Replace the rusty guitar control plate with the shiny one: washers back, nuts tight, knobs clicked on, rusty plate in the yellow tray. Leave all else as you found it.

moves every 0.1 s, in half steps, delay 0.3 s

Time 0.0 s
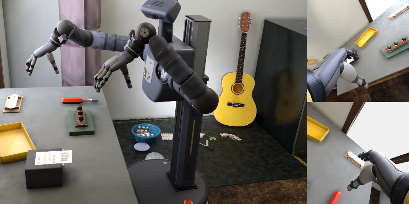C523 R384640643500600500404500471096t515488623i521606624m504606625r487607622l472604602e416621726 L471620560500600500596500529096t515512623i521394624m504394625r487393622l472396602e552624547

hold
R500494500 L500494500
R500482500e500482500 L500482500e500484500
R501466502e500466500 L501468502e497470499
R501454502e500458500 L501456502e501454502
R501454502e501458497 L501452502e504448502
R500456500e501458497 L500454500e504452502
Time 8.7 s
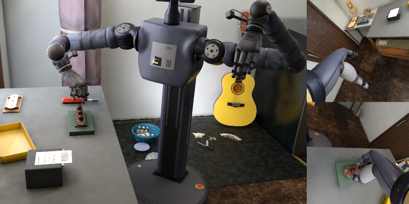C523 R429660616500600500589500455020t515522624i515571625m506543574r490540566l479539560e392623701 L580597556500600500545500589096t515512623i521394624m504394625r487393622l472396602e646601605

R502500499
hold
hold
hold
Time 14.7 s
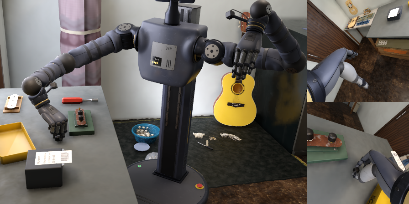C523 R417680568500600500590500456008t516529624i516557625m506546563r490543556l478541551e407632652 L580597556500600500545500589096t515512623i521394624m504394625r487393622l472396602e646601605

Rt500497500i499503500
Rt500496500i499504500
Rt500492500i500513499m500498504r500498503l501499503
Rt500495500i500515499m500497505l500499503
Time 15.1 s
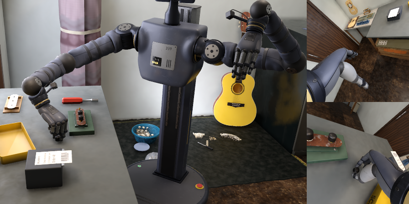C523 R417680568500600500590500456011t516527624i516559626m506546563r490543556l478541551e407632652 L580597556500600500545500589096t515512623i521394624m504394625r487393622l472396602e646601605

Rt500499500i500511499m500499505r500498507l501498506
Ri500502500m500500506r500499504l500499503
R500498500m500500506
R500490500t499501500m500500505r500500502l500500502
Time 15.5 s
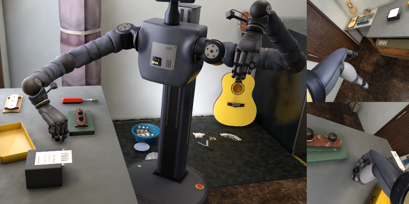C523 R417680568500600500590500456022t516521624i515572625m506543567r490541559l478540553e407632652 L580597556500600500545500589096t515512623i521394624m504394625r487393622l472396602e646601605

R500482500m500500503
R500476500r500500502
R501470502500504500500r500500502l501500502
R500454504500524500500r500500502
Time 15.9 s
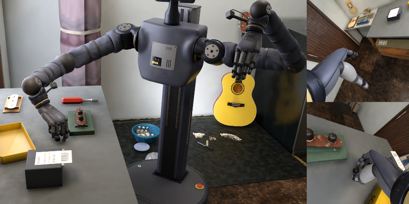C523 R417679568500600500590500456021t516522624i515572625m506543573r490541562l478539556e406632652 L580597555500600500545500589096t515512623i521394624m504394625r487393622l472396602e646601605

R504438510500548500500
R510432527500568500500
R518438543500580500500e454476595
R523458556499582498500
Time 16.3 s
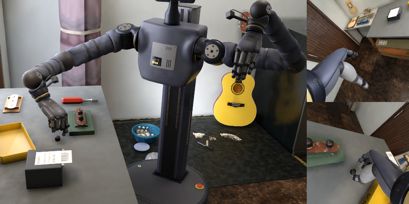C523 R417672568500600500586501449020t515523624i515572625m506543574r490541565l479539559e404630655 L580597555500600500545500589096t515512623i521394624m504394625r487393622l472396602e646601605

R528480563499580498500
R530494566501580497500e484496569
R533498567501582497500e491500550
R533502571499584498500e497504533
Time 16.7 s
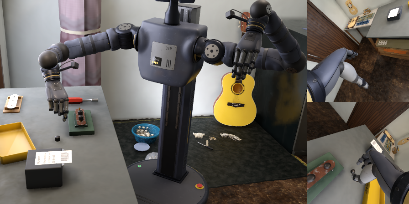C523 R420659576499600500545500411020t515523624i515572625m506543574r490541566l479539559e395625673 L580597556500600500545500589096t515512623i521394624m504394625r487393622l472396602e646601605

R535506578500586500500
R530510571502578499500
R521516548502556499500
R512520526502534499500
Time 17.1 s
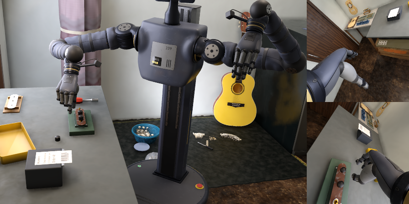C523 R427658592500600500484500401020t515523624i515572625m506543574r490541566l479539559e392625686 L580597556500600500545500589096t515512623i521394624m504394625r487393622l472396602e646601605

R505514511503516501500
hold
hold
hold
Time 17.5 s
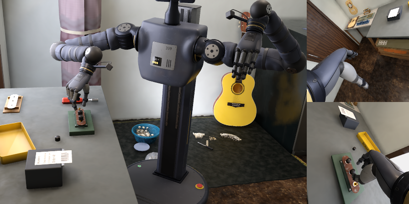C523 R432662603500600499442499419020t515523624i515572625m506543574r490541566l479539559e394628684 L580597555500600500545500589096t515512623i521394624m504394625r487393622l472396602e646601605

hold
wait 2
R501514502
R498528501500502500500
R498530501
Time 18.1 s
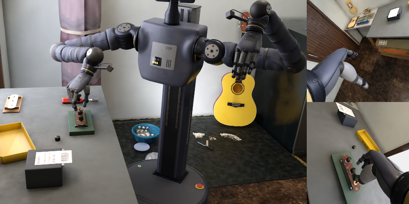C523 R432662604500600500442500419020t515523624i515572625m506543574r490541566l479539559e394628684 L580597556500600500545500589096t515512623i521394624m504394625r487393622l472396602e646601605

R498522501
hold
R500502500
hold
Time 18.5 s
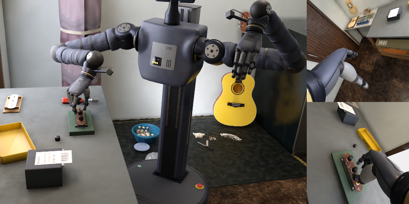C523 R432667604500600500441500419020t515523624i515572625m506543574r490541566l479539559e394631685 L580597556500600500545500589096t515512623i521394624m504394625r487393622l472396602e646601605

hold
Rt500504500i499497500
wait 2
Rt500503500i500496500
Rt500503500
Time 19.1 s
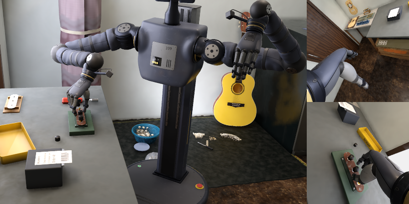C523 R432668604500600500441500419020t515523624i515572625m506543574r490541566l479539559e394631685 L580597556500600500545500589096t515512623i521394624m504394625r487393622l472396602e646601605

Ri500496500
Rt500503500i500496500
Rt500503500i500496500
Rt500503500i500496500
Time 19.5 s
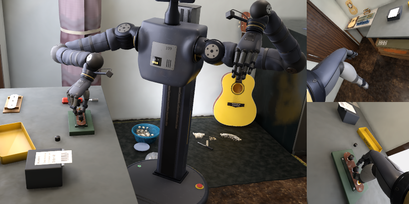C523 R432668604500600500441500419012t515528624i515567625m506543574r490541566l479539559e394631685 L580597556500600500545500589096t515512623i521394624m504394625r487393622l472396602e646601605

Rt500498500i501496500
Rt500498500i501496500
Rt500501500i500499500
Rt501518495i502485495m500500499r500500499l500500499
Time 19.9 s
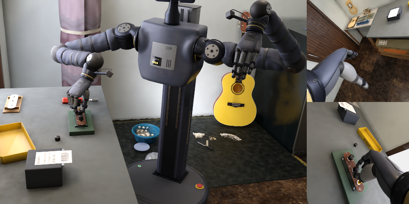C523 R432668604500600500441500419009t515529624i516562625m506543574r490541566l479539559e394631685 L580597556500600500545500589096t515512623i521394624m504394625r487393622l472396602e646601605

Rt504534486i506470485m500500497r500500497l500500497
Rt506543477i509461476
Rt505541478m500500497r500500497l501501497
R500498500i509461476m500500497r500500497l501501498
R500494500m500500497l501501498
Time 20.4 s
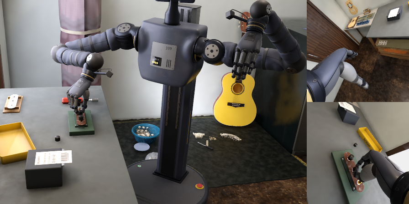C523 R432668604500600500441500419004t516532624i516560625m506543572r490541563l479539557e394631685 L580597556500600500545500589096t515512623i521394624m504394625r487393622l472396602e646601605

R500488500m500500497r500500497l500500498
R500482500
R500476500m500500497r500501497l500500498
R500476500
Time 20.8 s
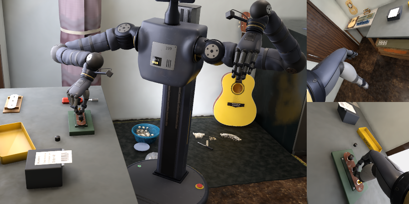C523 R432668604500600501441500419004t515533624i516560625m506544568r490541560l479540554e394631685 L580597555500600500545500589096t515512623i521394624m504394625r487393622l472396602e646601605

R500480500
R500482500t507540478m500500497r500501498l500501499
R500486500
hold
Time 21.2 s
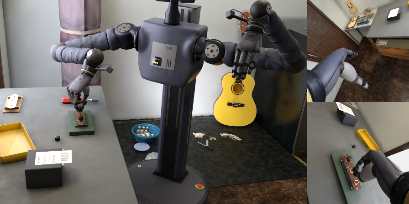C523 R432662604500600500441500419004t514533623i516560625m507544566r490541558l479540552e394629684 L580597556500600500545500589096t515512623i521394624m504394625r487393622l472396602e646601605

R500498500m500501499r499501499l500501499
hold
hold
R510496489t507534483i507467482
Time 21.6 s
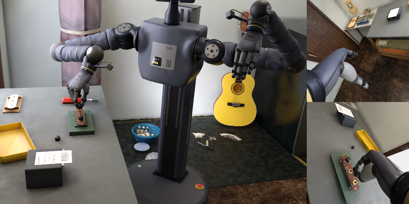C523 R432661604500600500441500419004t514533623i516560625m507544563r490543556l478542551e394628683 L580597556500600500545500589096t515512623i521394624m504394625r487393622l472396602e646601605

R522492475t505528488i505472487e506500461
R536494456t505524491i505476490e517504433
R549498443t504521492i504479491e526512417
R557500433t503519493i503481492e533516410
R559500432t502518494i503482494e541512411
